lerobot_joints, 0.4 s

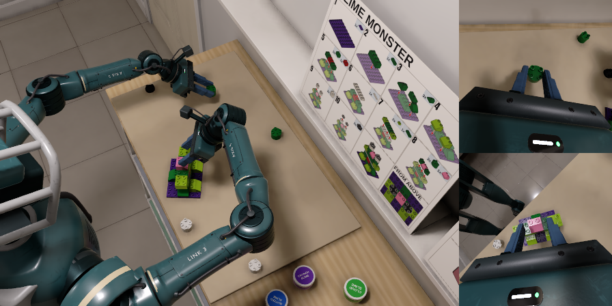R joints 92 22 -97 75 -49 75 -78, 469 6 134, -35 50 -79, 83 56 -1, 44. L joints 75 28 -81 51 -73 39 -37, 718 147 72, 54 -55 -64, -71 -70 1, 30. Torso joints 391. Base. Camera 2 -597 1242, 41 38 -83, 65 -76 -4
{"right_j1.pos": 92.2, "right_j2.pos": 21.6, "right_j3.pos": -96.8, "right_j4.pos": 74.7, "right_j5.pos": -49.4, "right_j6.pos": 74.9, "right_j7.pos": -77.7, "right_grip.pos": 40, "left_j1.pos": 75.0, "left_j2.pos": 28.0, "left_j3.pos": -80.9, "left_j4.pos": 51.0, "left_j5.pos": -73.2, "left_j6.pos": 39.0, "left_j7.pos": -37.4, "left_grip.pos": 27, "t1.pos": 390.6, "forward.pos": 0.0, "left.pos": 0.0, "turn_left.pos": 0.0}

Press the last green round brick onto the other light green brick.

{"right_j1.pos": 94.0, "right_j2.pos": 28.0, "right_j3.pos": -101.1, "right_j4.pos": 75.8, "right_j5.pos": -53.4, "right_j6.pos": 57.2, "right_j7.pos": -55.4, "right_grip.pos": 40, "left_j1.pos": 74.4, "left_j2.pos": 27.3, "left_j3.pos": -72.4, "left_j4.pos": 48.8, "left_j5.pos": -60.7, "left_j6.pos": 66.0, "left_j7.pos": -69.8, "left_grip.pos": 17, "t1.pos": 391.4, "forward.pos": 0.1, "left.pos": 0.0, "turn_left.pos": 0.0}
